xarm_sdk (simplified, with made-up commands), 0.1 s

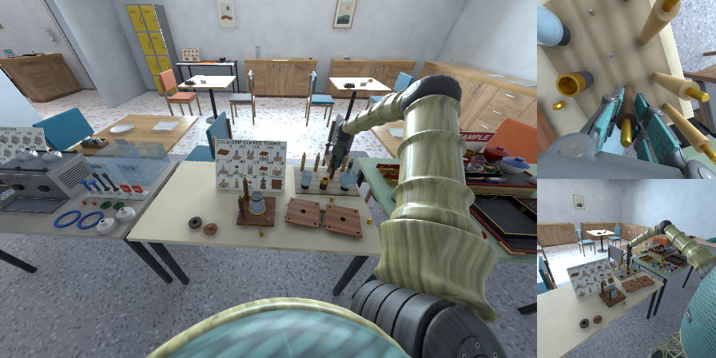R 727 -794 122, 1 0 -100, 33 -94 0, 20. Base. Head -27 41. Camera 126 -39 772, 67 -34 -66, -45 -89 0
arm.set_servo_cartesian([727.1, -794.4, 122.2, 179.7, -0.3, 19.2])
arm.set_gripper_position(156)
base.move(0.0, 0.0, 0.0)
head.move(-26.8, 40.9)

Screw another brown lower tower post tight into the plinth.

arm.set_servo_cartesian([727.9, -794.7, 133.8, 179.7, -0.3, 19.2])
arm.set_gripper_position(3)
